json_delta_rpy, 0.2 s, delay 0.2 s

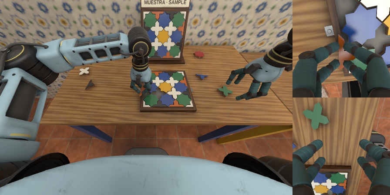R 366 -380 121, 0 0 -100, -100 -4 0, 63, tips 19 -40 131, 19 39 131, -19 39 131, -19 -39 131. L 416 20 61, 0 0 -100, -20 -98 0, 5, tips 19 11 131, 19 -10 131, -19 -10 131, -19 11 131. Base. Head 0 57. Camera 123 -2 440, 54 0 -84, 0 -100 0

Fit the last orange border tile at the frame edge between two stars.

{"right": {"grip": 0.57}, "left": {"position": {"x": 0.1, "y": -0.3, "z": -0.3}, "rotation": {"roll": 0.0, "pitch": 0.0, "yaw": 0.3}, "grip": 0.00}}
